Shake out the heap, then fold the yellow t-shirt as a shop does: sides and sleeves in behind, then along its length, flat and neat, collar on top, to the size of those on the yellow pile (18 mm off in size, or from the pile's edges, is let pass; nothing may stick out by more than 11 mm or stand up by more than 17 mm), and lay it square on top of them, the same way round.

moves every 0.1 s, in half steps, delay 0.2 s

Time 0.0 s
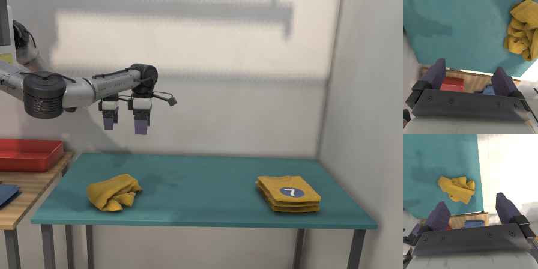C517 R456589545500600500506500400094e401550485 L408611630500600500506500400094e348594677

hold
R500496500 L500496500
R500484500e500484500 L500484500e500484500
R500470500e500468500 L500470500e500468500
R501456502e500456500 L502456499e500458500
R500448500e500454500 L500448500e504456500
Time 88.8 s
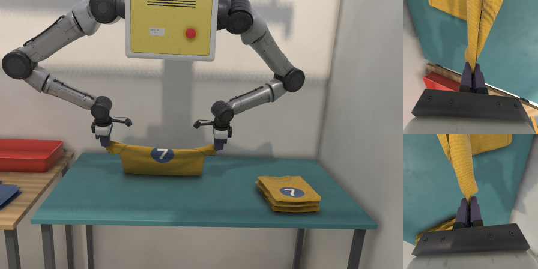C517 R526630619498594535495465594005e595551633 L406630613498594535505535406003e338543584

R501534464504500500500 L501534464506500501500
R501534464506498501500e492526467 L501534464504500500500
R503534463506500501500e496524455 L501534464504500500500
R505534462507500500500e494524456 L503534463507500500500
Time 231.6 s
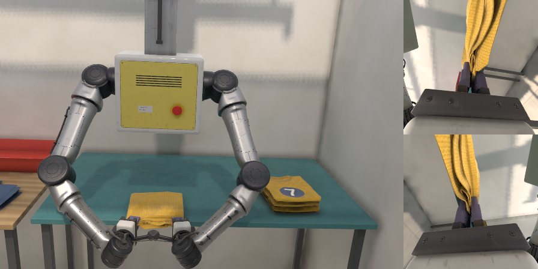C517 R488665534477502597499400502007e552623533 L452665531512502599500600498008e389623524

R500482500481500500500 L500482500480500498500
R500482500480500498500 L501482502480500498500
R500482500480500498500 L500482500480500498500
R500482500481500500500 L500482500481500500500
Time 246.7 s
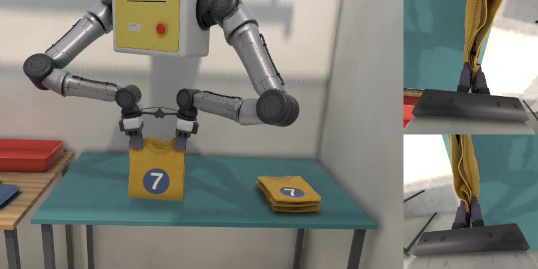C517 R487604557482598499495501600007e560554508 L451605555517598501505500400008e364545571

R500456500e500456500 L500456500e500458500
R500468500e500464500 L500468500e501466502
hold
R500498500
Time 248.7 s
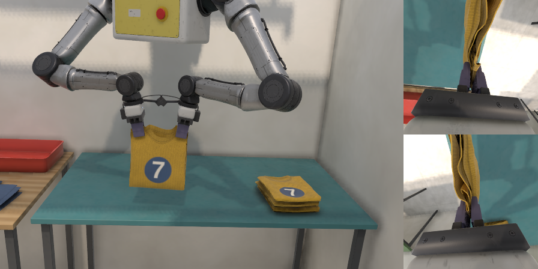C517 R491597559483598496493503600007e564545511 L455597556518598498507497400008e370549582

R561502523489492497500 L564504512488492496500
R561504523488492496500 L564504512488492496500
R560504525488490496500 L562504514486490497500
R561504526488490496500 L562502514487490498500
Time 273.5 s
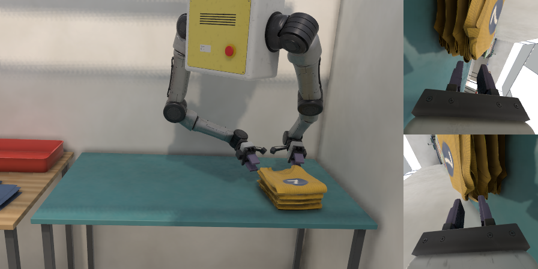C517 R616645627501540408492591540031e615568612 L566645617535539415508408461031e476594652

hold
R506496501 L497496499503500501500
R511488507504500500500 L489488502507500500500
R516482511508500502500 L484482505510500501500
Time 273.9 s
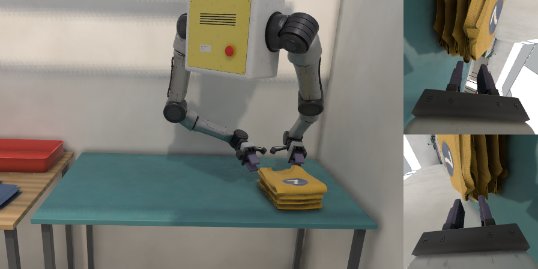C517 R616645627501540408492591540031e615568612 L566645617535540415508409460031e475594653

R518480510510500501500 L483482506510500501500
R513486506507500500500 L488486503508500502500
R507492503 L492492502
hold
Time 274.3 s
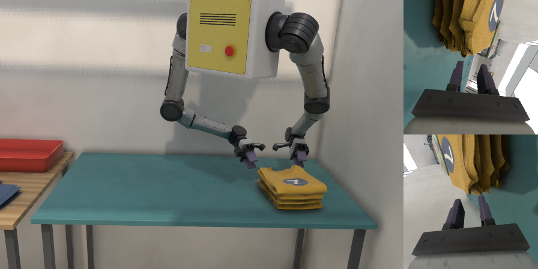C517 R619642629501545411491589545031e623565610 L563642618535546418509411454031e470592655

L500500500
hold
R500496500e499492506 L500496500
R500486500e499480506 L500484500e499482503
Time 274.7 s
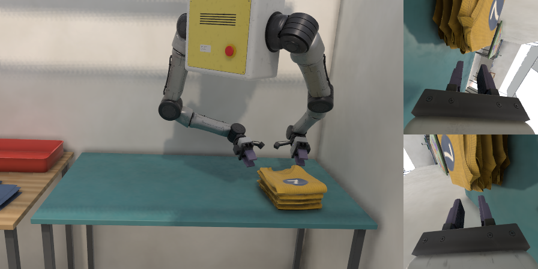C517 R620641629501546411491589546031e623564610 L563641618534547418509412454031e470592655

R501468502e499466503 L500468500e499468503
R500454500e505458497 L500454500e498458501
R500444500e513450494 L500446500e497454502
R499448498e510452496 L500450500e497456502
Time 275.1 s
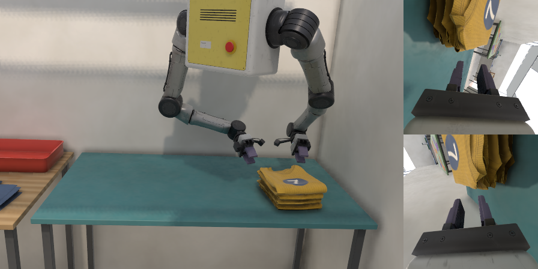C517 R620635629501546411491589546031e624558610 L563635618534547418509412454031e470586655

R500456500e504456500 L500456500e498456501
R500464500e496462500 L500462500e500460500
R500462500e496462500 L500462500e500460500
R500462500e497460499 L500462500e502458499
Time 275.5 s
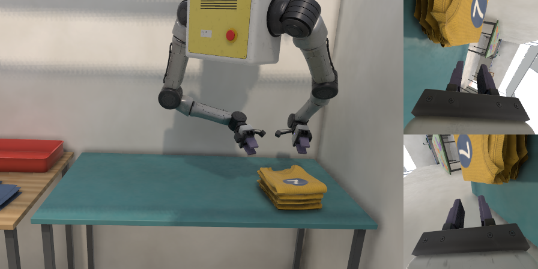C517 R620624629501546411491589546031e625548610 L563624618534547418509412454031e470577656

R500468500e488462503 L500468500e503458498
R499484498e486478504 L500484500e502472496
hold
hold
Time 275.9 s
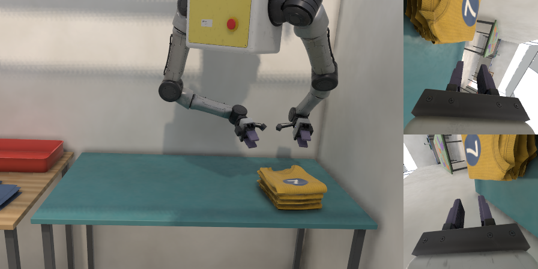C517 R620619629501546411491589546031e623541611 L563619618534547418509412453031e470569655

hold
hold
R499508506513498502477
R495516510524496504500
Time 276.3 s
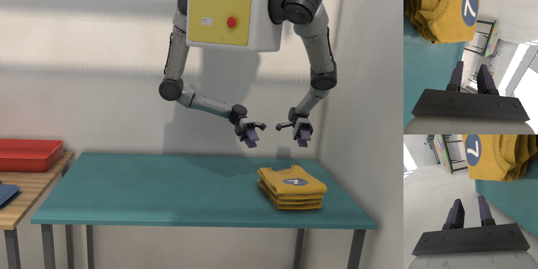C517 R620619629501546411491588546031e623542611 L563619618534547418509412454031e470569655

R493518511528496504500
R493518511530496503500
R493518511530496503500
R493518511530496503500
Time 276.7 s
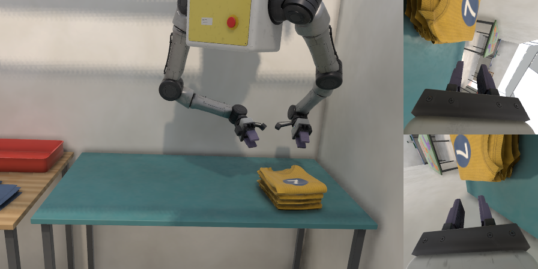C517 R618623631502562421487578561024e629540607 L563619618534547418509412454031e470569655

R493518511528496504500
R493516511526496505500
R495510508517498501500
hold
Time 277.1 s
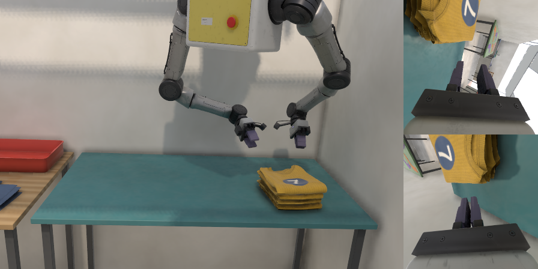C517 R617627634502578437483562576005e635539603 L563619618534547418509412454031e470569655

hold
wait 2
R497504495502498503500
R485514488506498506500
R471524476513496511500e509526457
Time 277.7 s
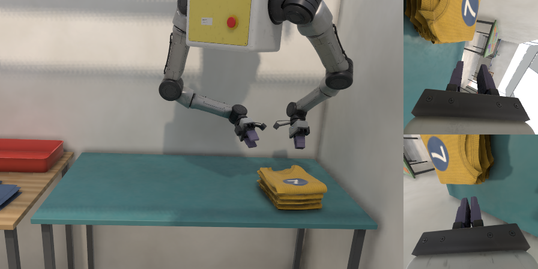C517 R617627634503579438483561577005e636539602 L563619618534547418509412454031e470569655

R461530467520494514500e510542428
R458530462528494516500e511548407
R463524466536496513500e510546390
R478512471543500509500e509542380
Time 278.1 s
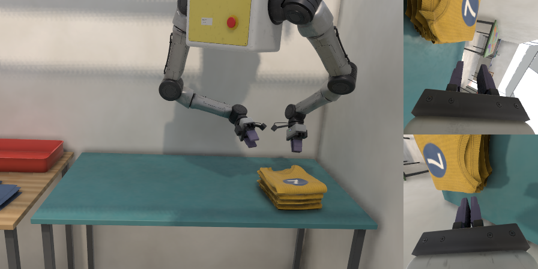C517 R610632628498585447476551583005e638546589 L563619618534547418509412454031e470569655

R495500477544502503500e505534375
R513486483544504499500e502524377
R525476487541504494500e500516390
R533472489534504491500e500506408
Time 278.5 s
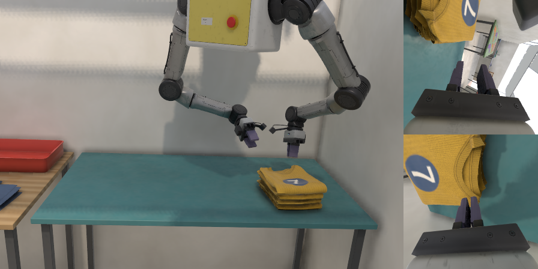C517 R607633623494597476474522594005e639553563 L563619618534547418509412454031e470569655

R531476493527502490500e499500433
R518484496516502492500e498498459
R506494499e500500484
Re500502496
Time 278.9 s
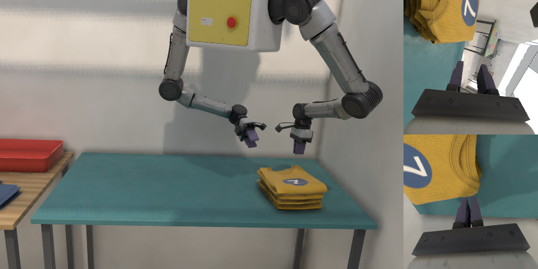C517 R613628621499600499476501597005e639554548 L563619618534547418509412454031e470569655

hold
R500500500
R500502500
R501518497
R498536492
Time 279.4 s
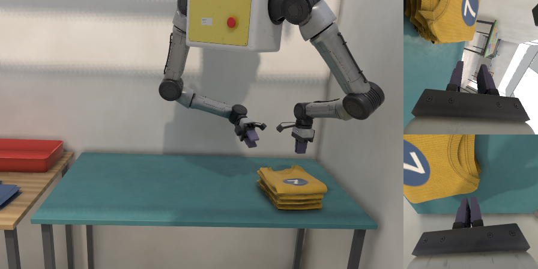C517 R614628621500600500477500597005e639554548 L563619618534547418509412454031e470569655

R496546490
R496546490
R499546491
R499544491
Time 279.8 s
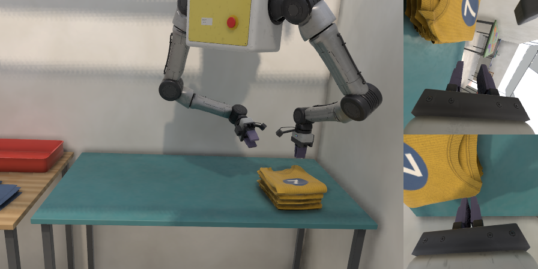C517 R613636619500600500477500597005e636556548 L563619618534547418509412454031e470569655

R499536494
R499526498
R500520500
R500518500
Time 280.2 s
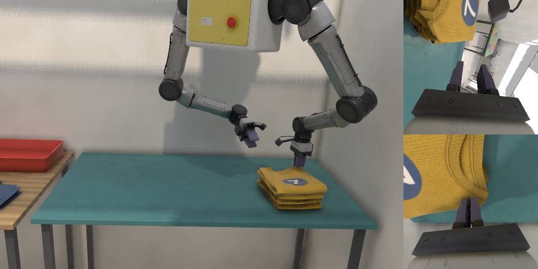C517 R613644618500600500477500597005e633558549 L563619618534547418509412454031e470569655

R500518500500500500497
R501518502
R499512503
R500506504500500500509
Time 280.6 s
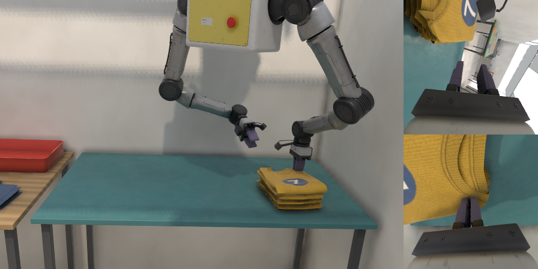C517 R613648618500600500477500597005e632560551 L563619618534547418509412454031e470569655

R501502506
R502500508
R502500508
R501500506
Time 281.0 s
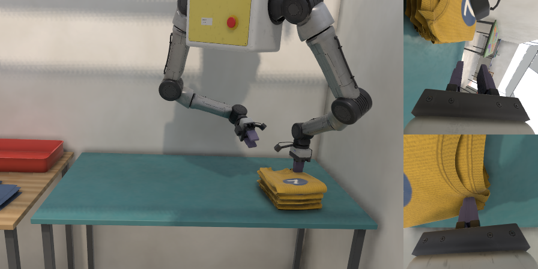C517 R613649619500600500477500597000e631560552 L563619618534547418509412454031e470569655

R502500503
hold
hold
hold
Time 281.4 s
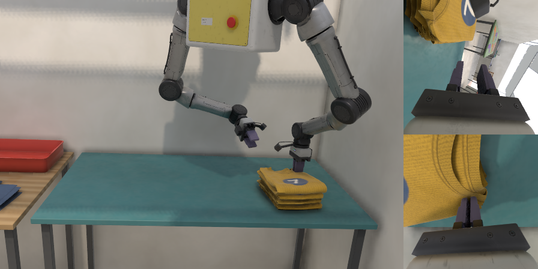C517 R614649620500600500477500597004e631560553 L563619618534547418509412454031e470569655

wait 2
R499502503
hold
R500502504
R500500504
R500500504503498501500
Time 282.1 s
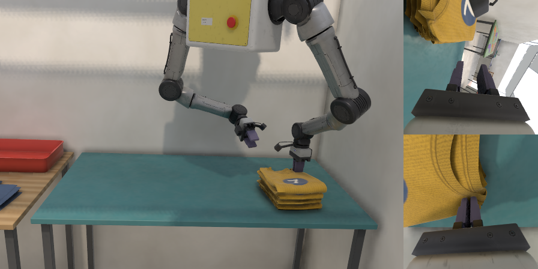C517 R614649620500600499477501597004e631560553 L563619618534547418509412454031e470569655

R500500504
R499502503
R499502506
hold
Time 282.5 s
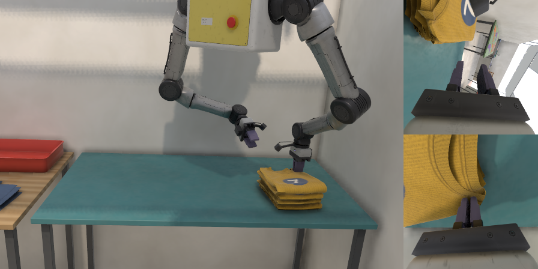C517 R614649621500600501476499597004e631560553 L563619618534547418509412454031e470569655

hold
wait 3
R500502500
R500506500
R500508500
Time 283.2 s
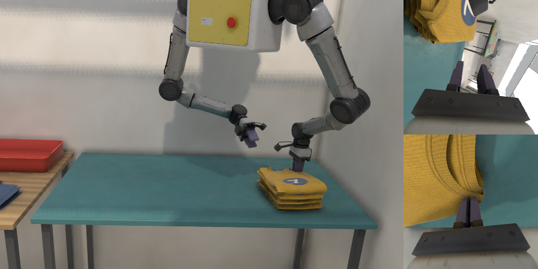C517 R614649622500600501476499597004e631560554 L563619618534547418509412454031e470569655

R502508499
R502508499
R499510498499502498500
R501512497
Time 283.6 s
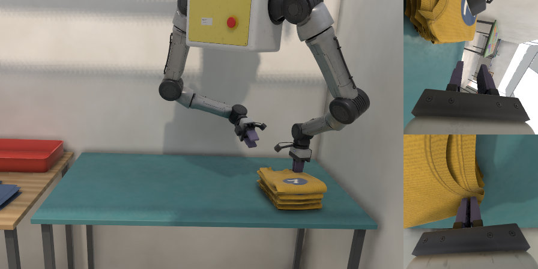C517 R614650622500600501476499597005e630560554 L563619618534547418509412454031e470569655

R501514497
R498500501
hold
R500504500
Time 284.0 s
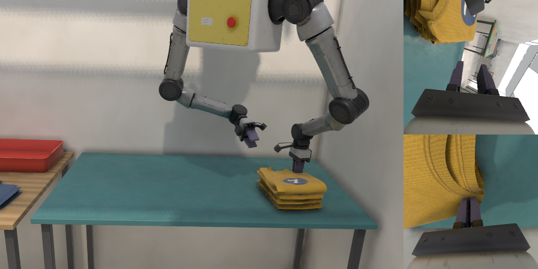C517 R614650622500600500477500597005e630560554 L563619618534547418509412454031e470569655

hold
hold
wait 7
R499472498500498500500
R501444494501496502500
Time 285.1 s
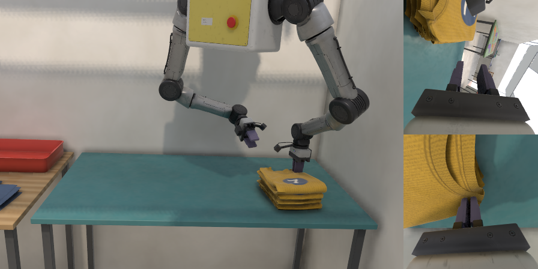C517 R614650622500600500477500597005e630561554 L563619618534547418509412454031e470569655

R510450470
R514474442
R513486426
R515488425
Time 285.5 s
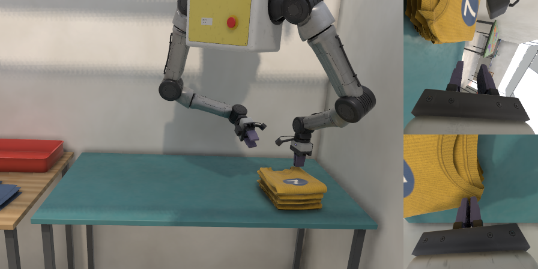C517 R615641616500600500475499597004e636556546 L563619618534547418509412454031e470569655

R517488428
R516490427
R516498427
R516508427500498500500
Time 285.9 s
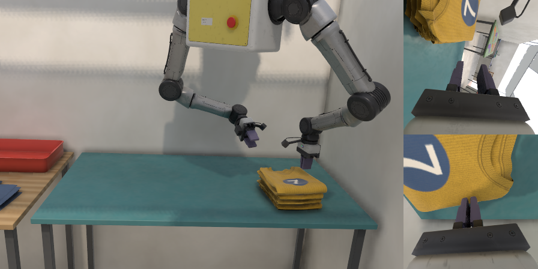C517 R618639602500600501475499597004e640551533 L563619618534547418509412454031e470569655

R515512430
R514514428500498500500
R516512427
R515514432
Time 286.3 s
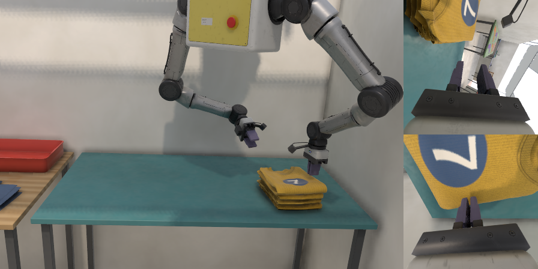C517 R621640587500600501474499597004e641545522 L563619618534547418509412454031e470569655

R509520457
R502528485
R498532501500498500500
R499532503
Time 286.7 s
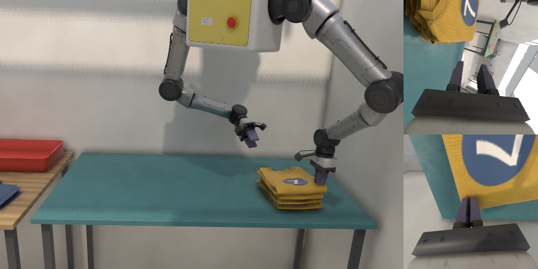C517 R624644575500600501474499597004e641543518 L563619618534547418509412454031e470569655

R500532500
R500530500
R500520500
hold
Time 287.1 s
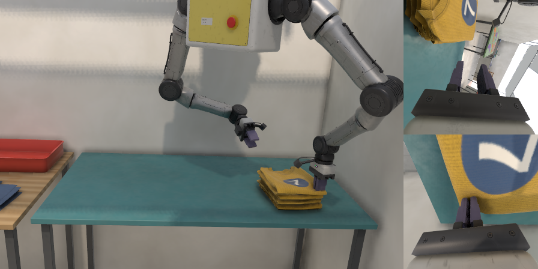C517 R624650575500600501473499596004e639546520 L563619618534547418509412454031e470569655

hold
hold
hold
hold
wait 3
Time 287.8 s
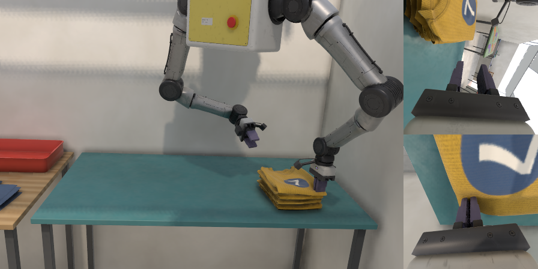C517 R624650575499600501473499596004e639546520 L563619618534547418509412454031e470569655

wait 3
R497498499
R497482499499502498500
R498470501
R496460500
R481458493499500498500
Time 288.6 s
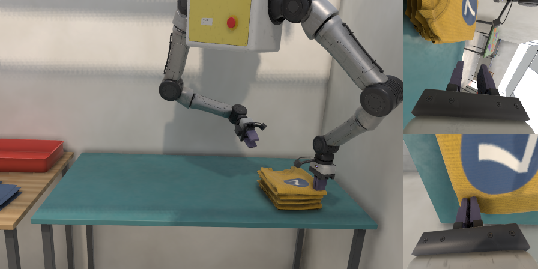C517 R623646576500600500474500597004e640544519 L563619618534547418509412454031e470569655

R463466485
R454494482
R457520484
R471534492
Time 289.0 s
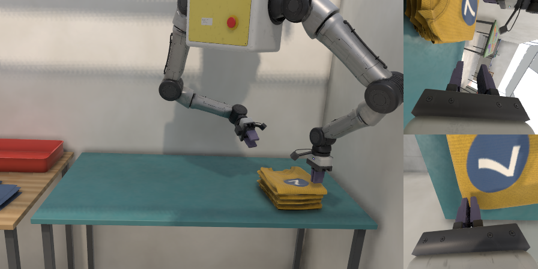C517 R617641573501600500474500597004e640542515 L563619618534547418509412454031e470569655

R490532499
R499524506
R500516507
R500512507
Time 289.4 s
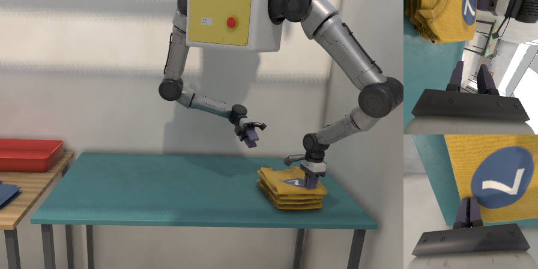C517 R613647572501600500474500597004e637546516 L563619618534547418509412454031e470569655

R500512507
R500516504
R499520503
R500516500
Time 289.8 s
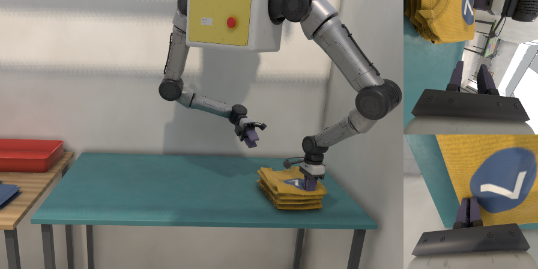C517 R613650573501600500474500597004e636548518 L563619618534547418509412454031e470569655

hold
hold
R498506501
R498480501
R496452500
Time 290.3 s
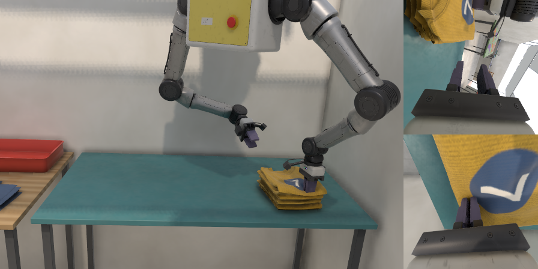C517 R613650573501600500474500596004e636548518 L563619618534547418509412454031e470569655

R484444493
R469458484
R457492479
R458520481
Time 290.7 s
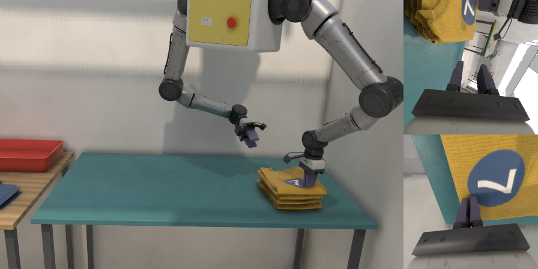C517 R611641573501600500474500597004e638544514 L563619618534547418509412454031e470569655

R473532491
R490532499
R499524506
R500516507
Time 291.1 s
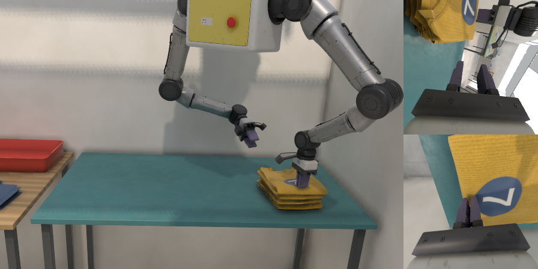C517 R604645570501600500474500597004e634548514 L563619618534547418509412454031e470569655

R499512506
R499512506
R500516504
R501520502
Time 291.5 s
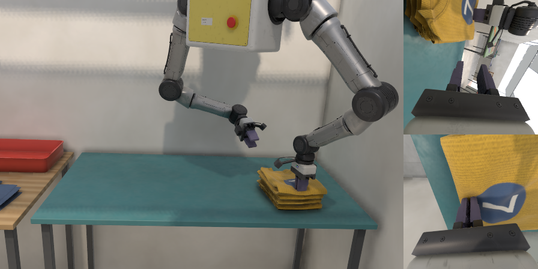C517 R604649571501600500474500597004e632550516 L563619618534547418509412454031e470569655

R500514500
hold
hold
hold
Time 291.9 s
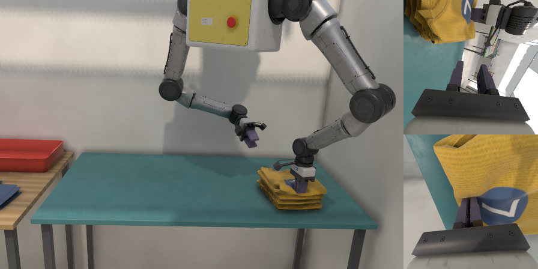C517 R604651571501600500474500597004e632550517 L563619618534547418509412454031e470569655

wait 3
R500476500498500501500
R497448499499500503500
R486442492
R469458484
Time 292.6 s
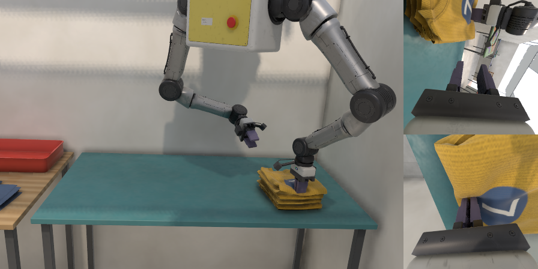C517 R604646571500600500474500597004e634548515 L563619618534547418509412454031e470569655

R457490479
R459520478
R474532488
R491530496
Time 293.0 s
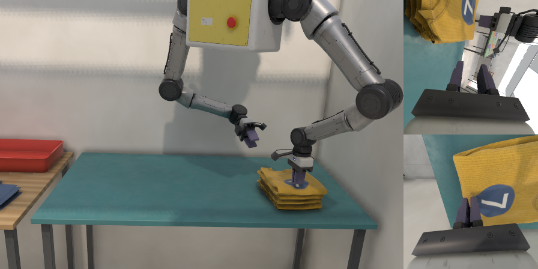C517 R596642567500600500474500597004e632548512 L563619618534547418509412454031e470569655

R500522504
R500516504
R499512503
R499512503
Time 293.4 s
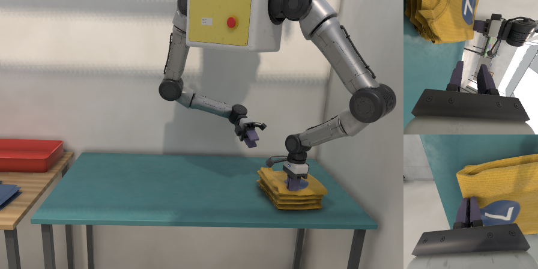C517 R595647567500600500474500597004e630550514 L563619618534547418509412454031e470569655

R499518503
R501522502
R500516500
hold
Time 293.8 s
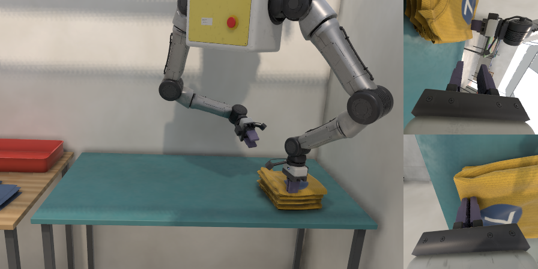C517 R595650568499600500474500597004e629552515 L563619618534547418509412454031e470569655

hold
R501508502
R501480502
R498452501
R485444495
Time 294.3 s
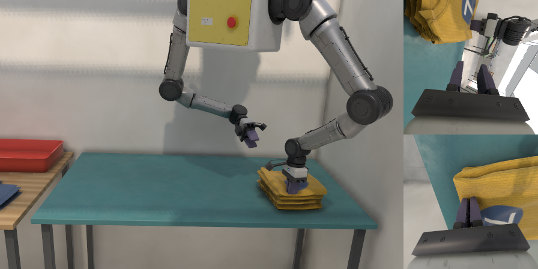C517 R595649568499600500474500596004e629551514 L563619618534547418509412454031e470569655

R468458487
R457490484
R460520485
R476532491
